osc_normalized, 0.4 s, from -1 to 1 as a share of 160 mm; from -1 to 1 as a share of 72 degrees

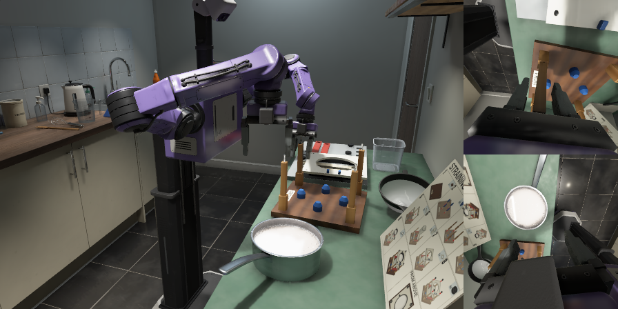R 411 -345 303, 0 0 -100, -96 -29 0, 94. L 393 96 146, 0 -35 -94, 100 0 0, 46. Base. Camera 684 -1131 578, -40 86 -32, 91 42 -2

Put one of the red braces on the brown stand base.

[0.000, 0.000, 0.000, 0.000, 0.000, 0.000, -1.00, 0.001, 0.005, 0.202, 0.000, 0.000, 0.000, 0.01, 0.000, 0.000, 0.000]
